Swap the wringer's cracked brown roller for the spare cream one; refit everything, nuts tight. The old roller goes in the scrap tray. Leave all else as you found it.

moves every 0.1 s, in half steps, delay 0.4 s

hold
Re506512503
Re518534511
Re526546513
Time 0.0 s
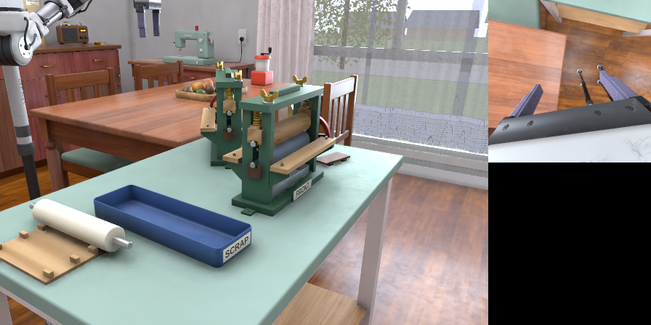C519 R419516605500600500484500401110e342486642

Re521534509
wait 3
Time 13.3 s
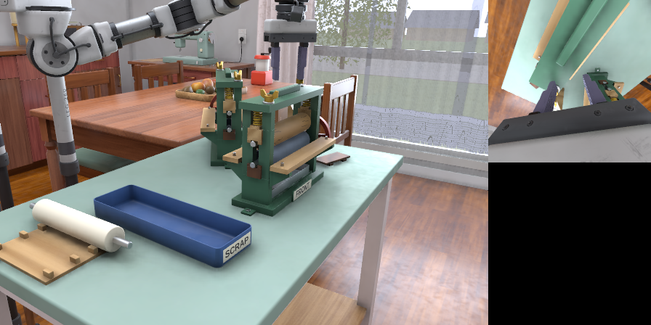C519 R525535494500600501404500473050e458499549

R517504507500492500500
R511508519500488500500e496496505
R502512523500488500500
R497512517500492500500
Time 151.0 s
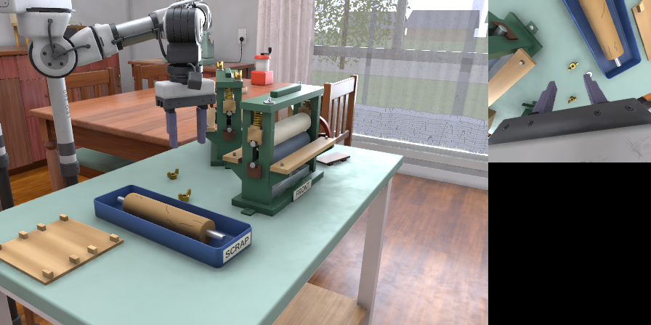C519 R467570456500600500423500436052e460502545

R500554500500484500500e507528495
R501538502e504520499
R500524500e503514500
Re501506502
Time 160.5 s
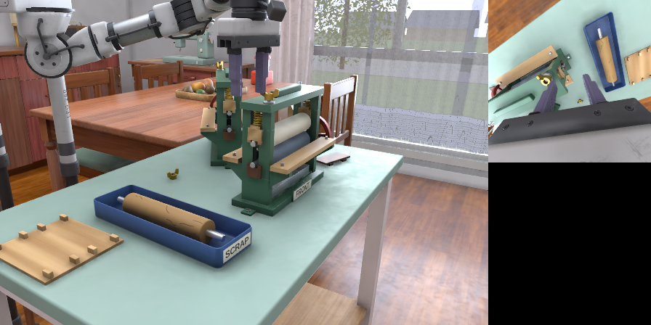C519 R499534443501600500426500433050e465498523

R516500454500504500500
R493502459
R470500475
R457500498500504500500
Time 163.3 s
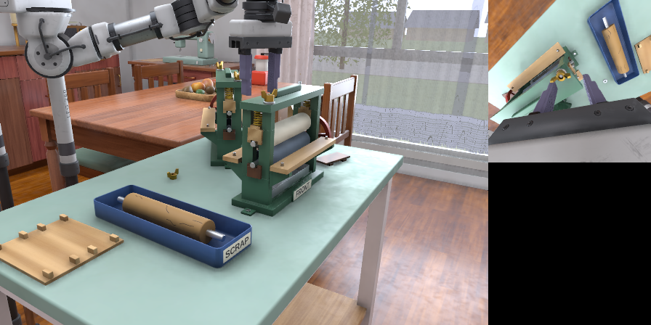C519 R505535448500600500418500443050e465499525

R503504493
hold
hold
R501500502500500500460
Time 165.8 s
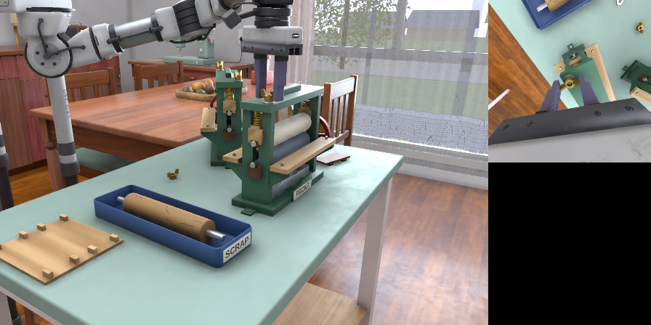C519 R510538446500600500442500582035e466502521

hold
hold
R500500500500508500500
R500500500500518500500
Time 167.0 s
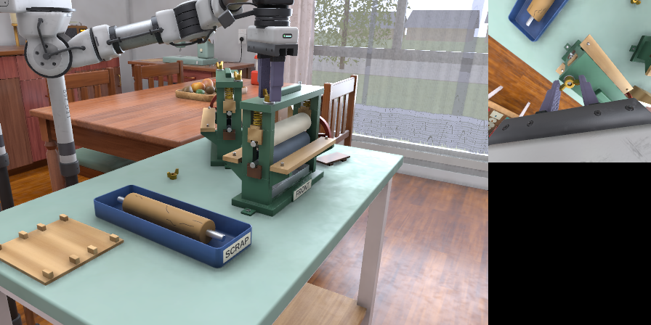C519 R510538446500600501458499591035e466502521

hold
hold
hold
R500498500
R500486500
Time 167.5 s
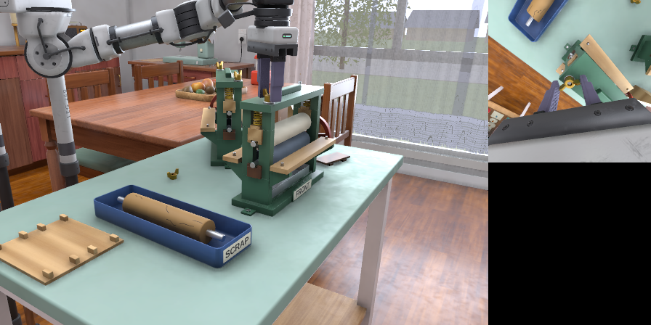C519 R510538446500600501459499591052e466502521

R498470501
R496446501500496500500e491468494
R487432502500492500500e490460493
R470444506500490500500e488468511
R452474512500488500500
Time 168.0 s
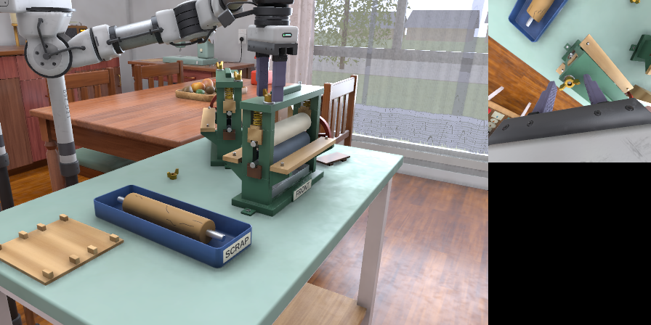C519 R510536446500600501459499591052e466501520

R433516516500486500500e489492554
R418550519500482500500e486492566
R412576521500480500500e488508570
R412590521498478501500e492526562
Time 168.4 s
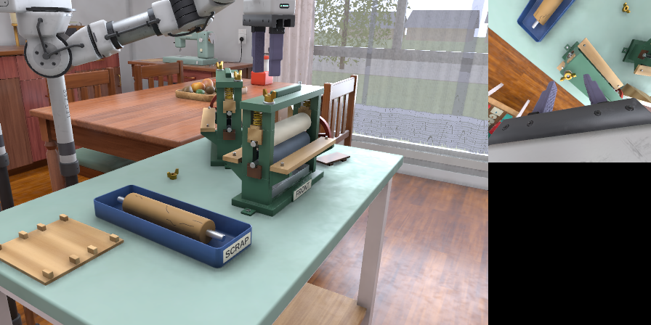C519 R505524447500600500454500589052e464495522

R413600520500478503500e495536555
R416604520500478503500e495536545
R419606518501478502500e497534537
R424606517500478500500e498536531
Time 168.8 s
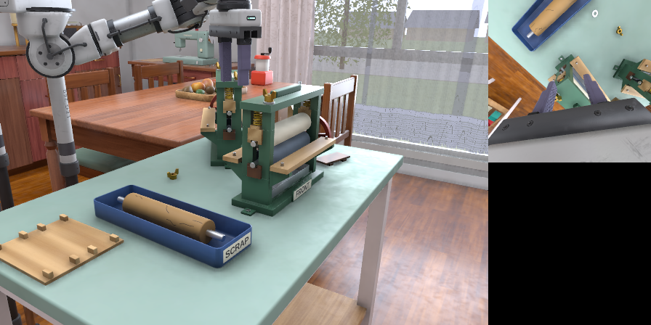C519 R488536451501600500443500582052e462496536

R427608518500478500500e503558525
R428608516500478503500
R433608516500478503500
R437606515500480500500
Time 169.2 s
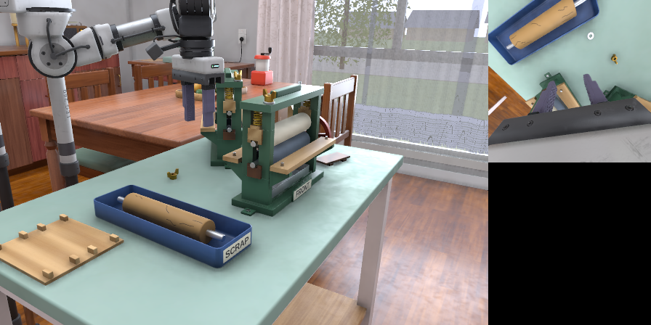C519 R473555454500600500431500573052e461502543

R449592511500482500500e502540506
R464572508500486500500
R482550506
R494532502500498500500
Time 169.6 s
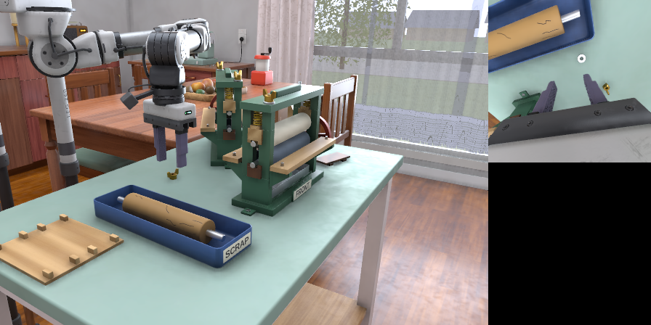C519 R456580458500600500419500559052e461517548

R500516500
hold
hold
hold
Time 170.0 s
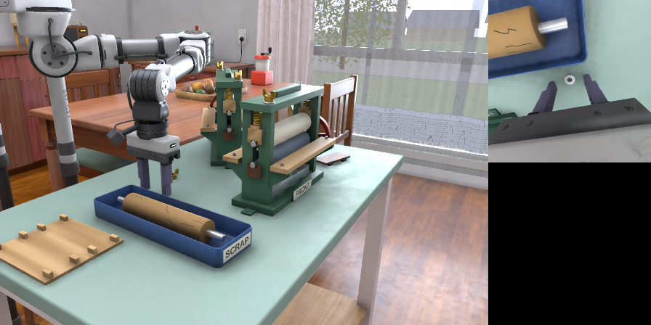C519 R449595460500600500415500553052e462522548

hold
R502500499500500500460
R500500500500500500460
R500500500500500500460
hold
R500500500500500500460
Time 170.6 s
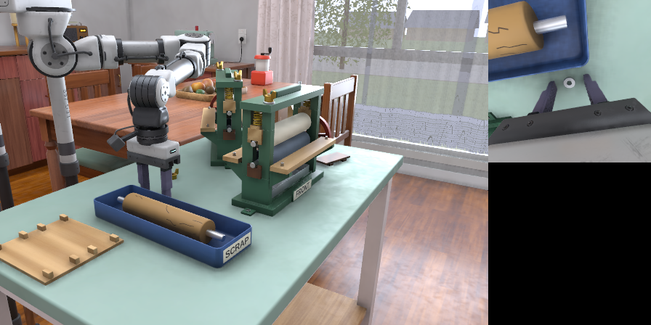C519 R449596460500600500415500552052e462523547

R500500500500500500468
hold
hold
R500498500
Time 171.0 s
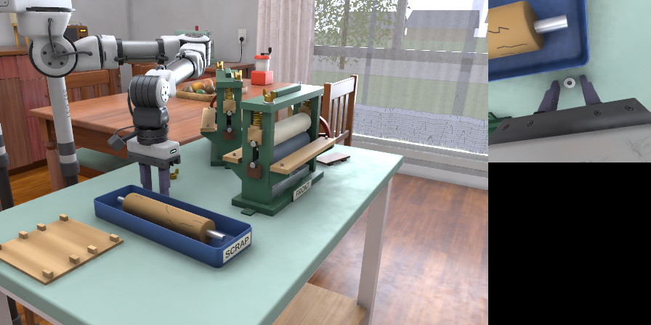C519 R449596459500600500415500552025e462523547

R501488502
R505474504
R523456511
R541440520
R557430528e480458534
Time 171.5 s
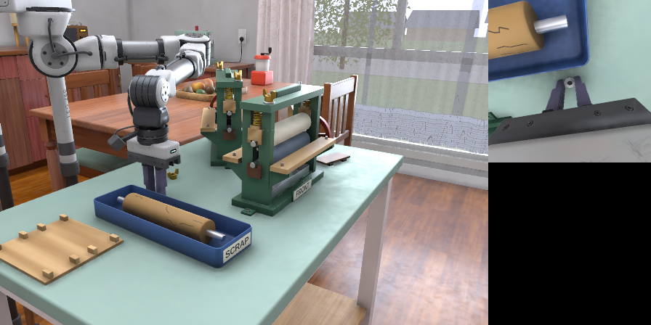C519 R449595459500600500415500552020e462522548

R566428534e477456536
R571428535
R575430537
R577432539
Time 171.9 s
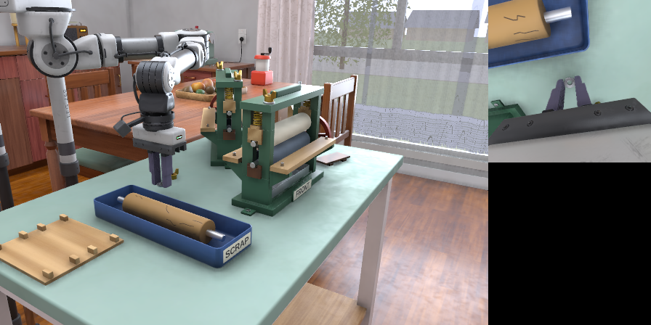C519 R455585463500600500415500552020e459516553

R577434539
R577434539e486470512
R577436539e491470504
R579436539e492474503
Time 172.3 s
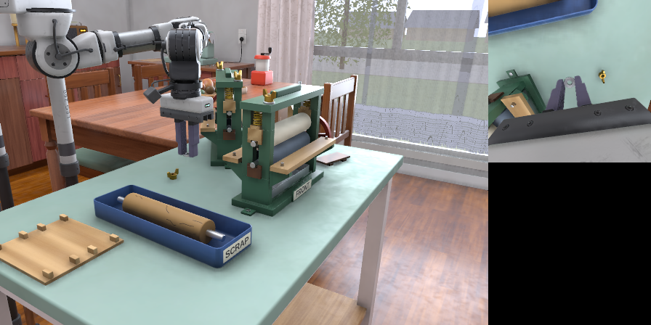C519 R471570470500600500415500552020e454510559

R579438539e496478498
R579440539e500478490
R582440540e504478485
R582442540e506478481
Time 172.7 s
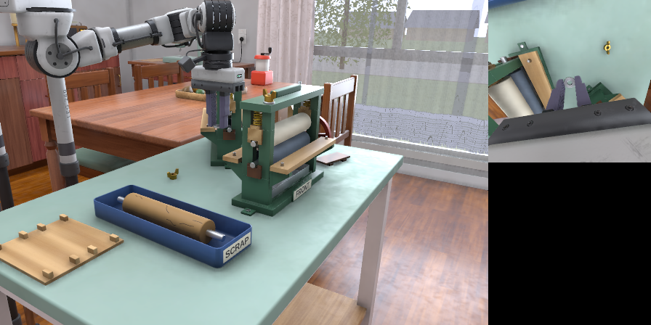C519 R487556479500600500415500552020e452504561

R583442542e509476474
R583446542e511480470
R583450542e515480462
R579458539e516484460
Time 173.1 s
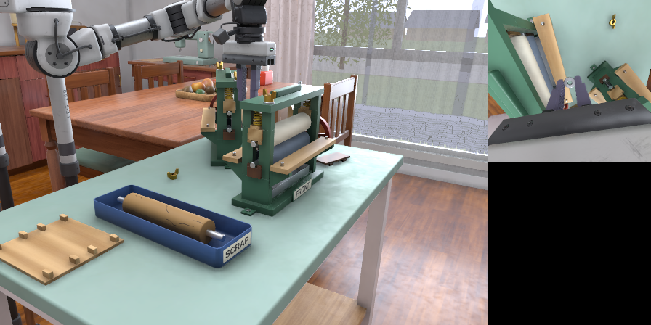C519 R502545486500600500415500552020e452501559

R569470535e517488461
R549490524
R529506514
hold
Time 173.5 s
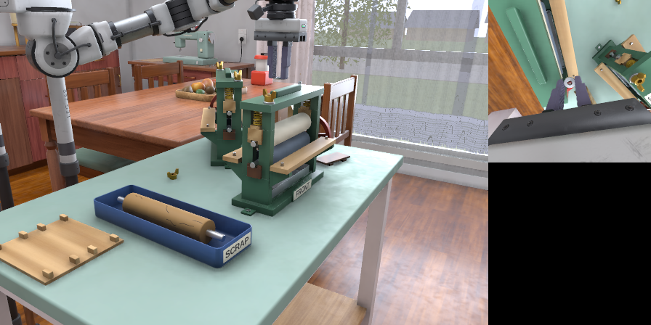C519 R522532497499600500415500552020e456496551

R503504500500500500500
hold
hold
hold
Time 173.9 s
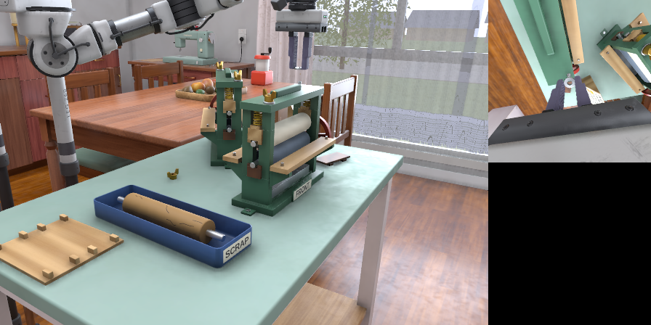C519 R531530501500600500415500552020e457496547

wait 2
R500512500
R500522500
R502528499
R502528499
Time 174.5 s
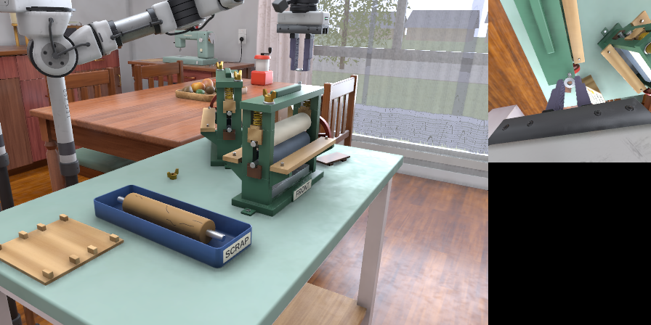C519 R531530501500600500415500552020e458496547

R500526500
R500522500
R500518500
R500516500
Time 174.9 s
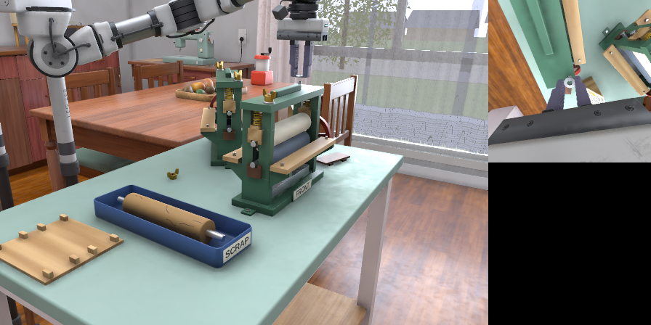C519 R531536501500600500415500552020e458499548

R500510500
hold
hold
R500500500
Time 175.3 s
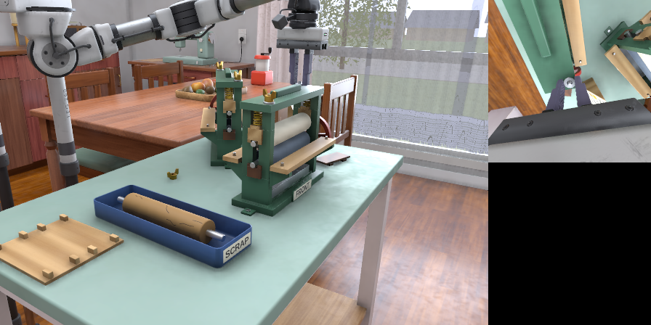C519 R531540501500600500415500552020e458501549

hold
hold
hold
R500500500500500500532
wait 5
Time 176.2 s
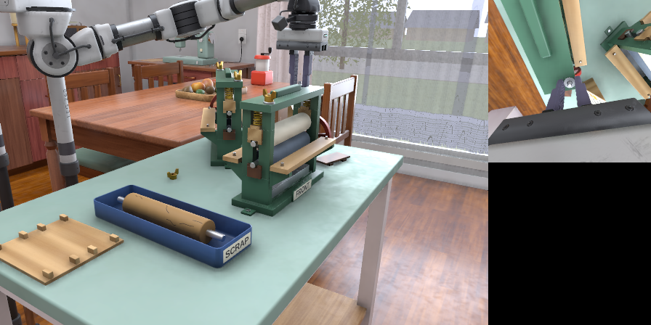C519 R531540501500600500415500552020e458501549

R500496500
R500486500
R497474500500498500500
R489460498500490500500
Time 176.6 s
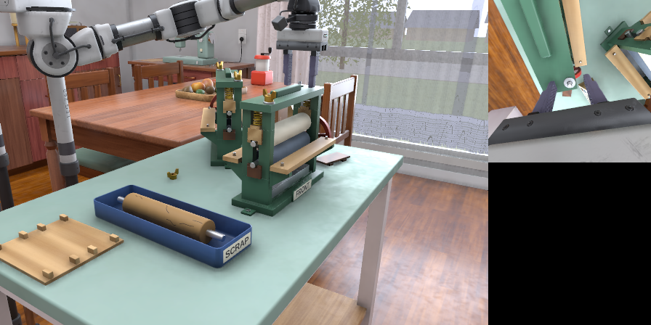C519 R531540501500600500415500552052e458501549

R472460495500480500500
R443474492500470500500e475480535
R416496488500462500500e466490556
R396518485500454500500e460498565
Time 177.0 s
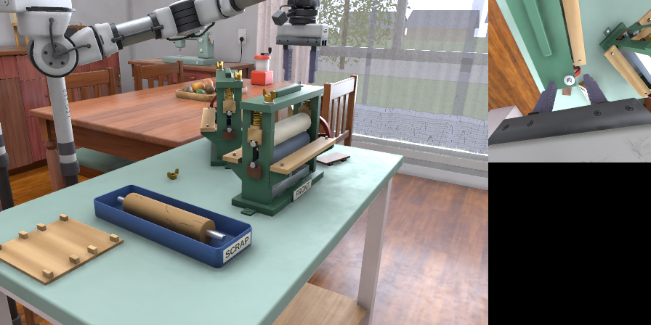C519 R530536501500600500414500551052e458500549

R388536484498448501500e459502563
R385548483498446501500e458504559
R388556484500446503500e463508551
R391562484500446503500e467510543
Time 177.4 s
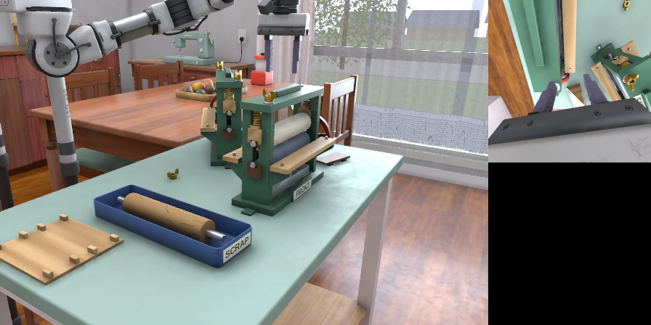C519 R514533499501600500403501525052e451497559

R395568484498446501500e469508536
R398574484498446501500e473508531
R402578486500448503500e479508525
R406584485500448503500
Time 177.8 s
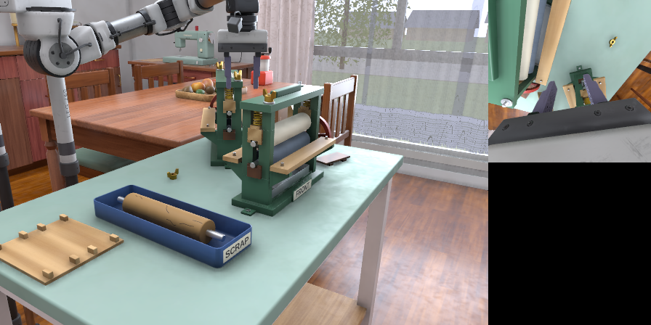C519 R491544495501600500401501486052e443498570

R412590486500446500500
R420596488500446500500
R433598491498448501500e506524501
R451596493498452501500e512528496
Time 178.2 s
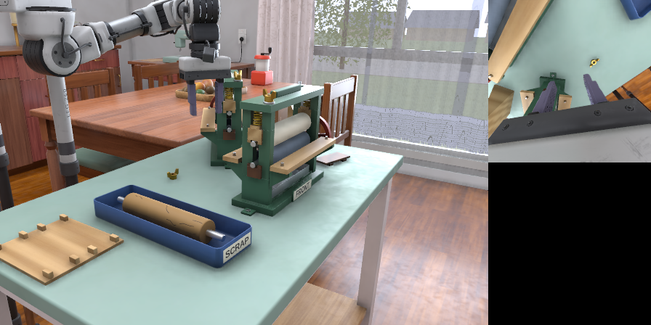C519 R470560492500600500414500450052e438499576

R469588495500460500500e517532496
R485572496500474500500e517536493
R494554499500486500500e510528500
R501538502e506520501
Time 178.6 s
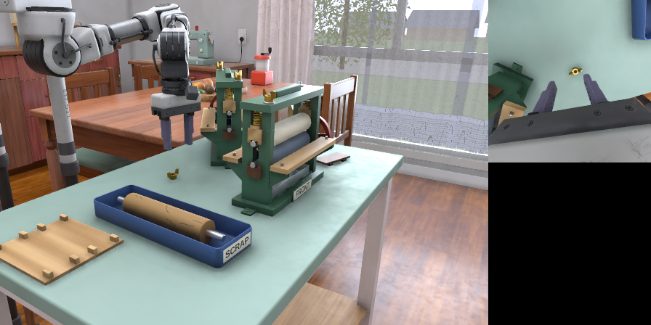C519 R456580489500600500438500421052e439504576

R501524502e505512497
hold
hold
R500500500
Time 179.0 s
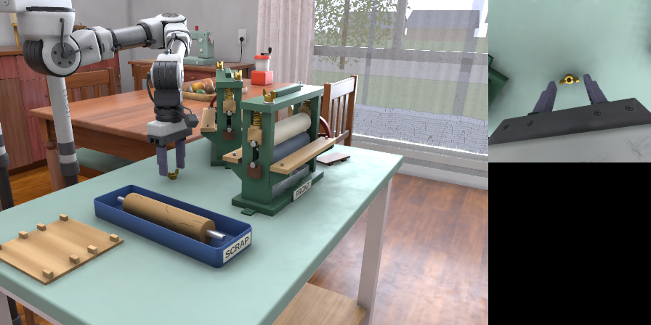C519 R453593489500600500449500414052e442511575

hold
R500500500500500500460
R500500500500500500460
R500500500500500500460
hold
R500500500500500500460
hold
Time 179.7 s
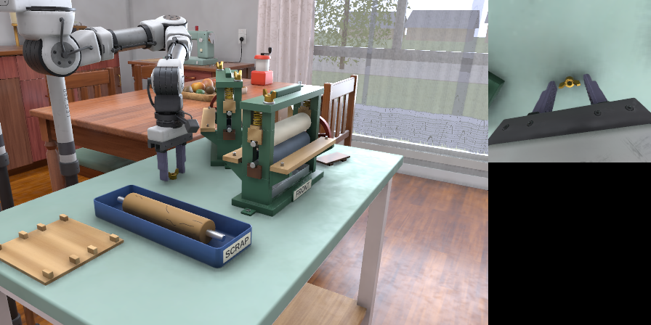C519 R453594489500600500449500414052e442511575

R500496500
R500486500
R500470500500494500500
R504450499500484500500
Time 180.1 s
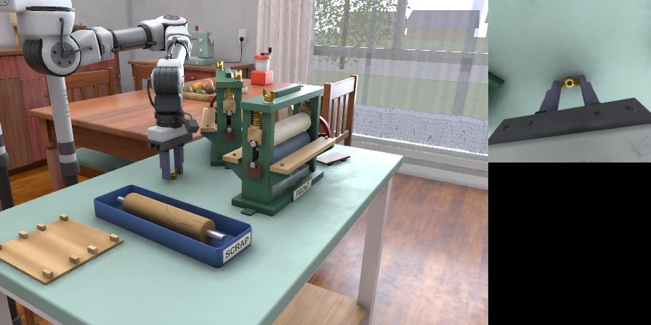C519 R453594489500600500449500414036e442511575

R511432502500476500500
R522416504500468500500e480452507
R533406506498464501500e478448503
R543404506500462500500e483452500
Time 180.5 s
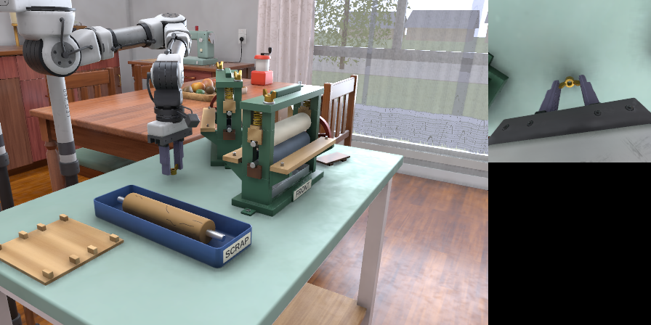C519 R454588489500600500453500412036e441508575

R555408508500462500500e487454495
R565416508500462500500
R571422511500460500500e502478489
R577426512500460500500e514502488
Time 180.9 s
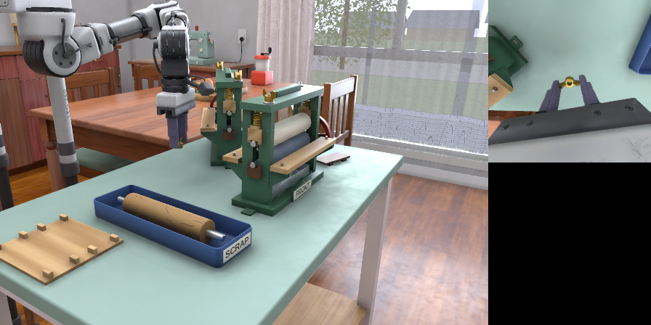C519 R460569490500600500477500403036e437498576

R580432512500462500500
R585438513500462500500
R588440514500462500500
R591444514500460497500
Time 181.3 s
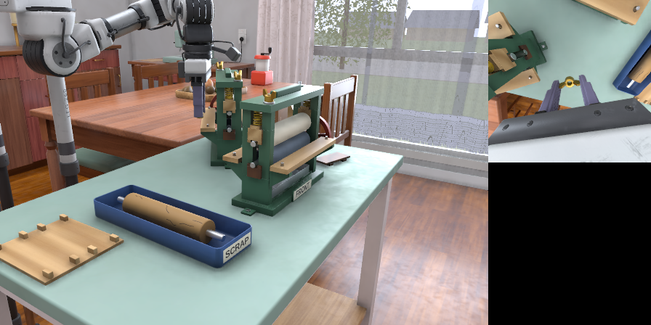C519 R475552492500600500506500400036e437494574

R592450513500460497500e521474461
R595456513500462500500e526476454
R598460514500462500500
R601464514500462497500
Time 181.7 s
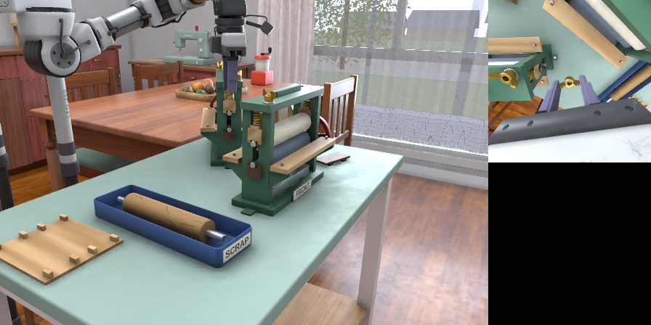C519 R494539496500600500534500406036e441490568

R599472516500462497500
R591484514502466499500
R574498511502472499500e529504448
R549510507502480499500
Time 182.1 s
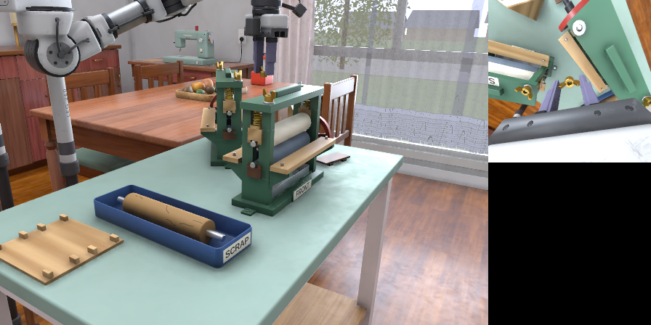C519 R514530499499600500559500419036e448487557

R525512504500490497500
R510510503
hold
R499500498500500500500
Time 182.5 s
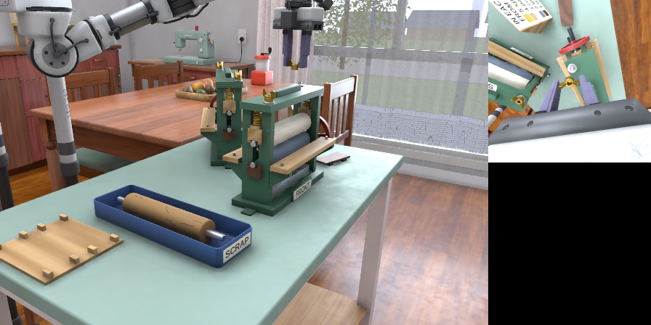C519 R530529501499600500575501433036e454488546

R499500498
hold
hold
hold
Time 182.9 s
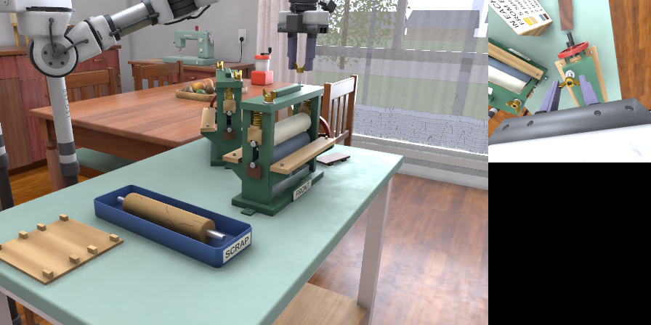C519 R531530502500600500576500434036e455488546

R502510499
R503518500
R501524502
R501522502
R500518500
R500514500
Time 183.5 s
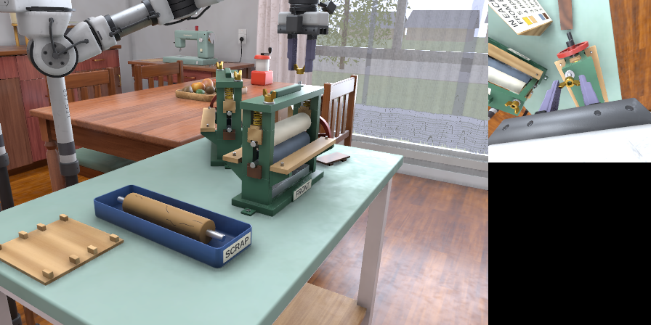C519 R531531501500600500575500434036e455489547

R500512500
R500514500500506500500
R499516498501544502500e501506502
R502514499501586502500e503508500
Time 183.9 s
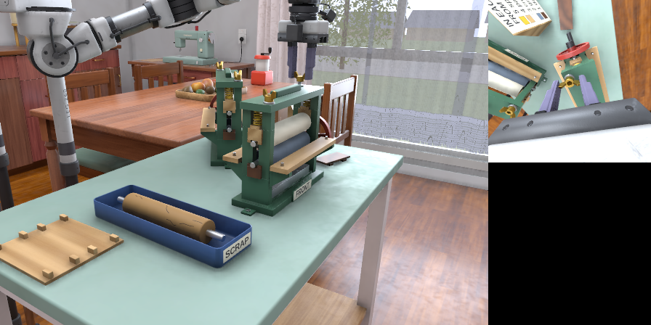C519 R531535502500600500575500434036e455491548

R502508499500608500500e505516504
R504508499500614500500e507520503
R503508500501614502500e506516501
R503508500500614500500e504514502
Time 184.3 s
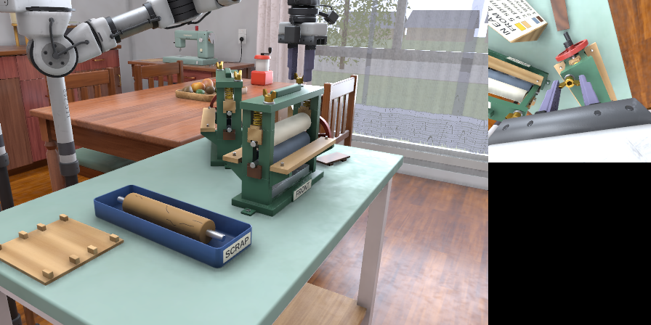C519 R531536501500600500552500415036e455492548

R502508499500614500500e504514502
R502506499502606499500e504514502
R502502499500568500500
R502498499
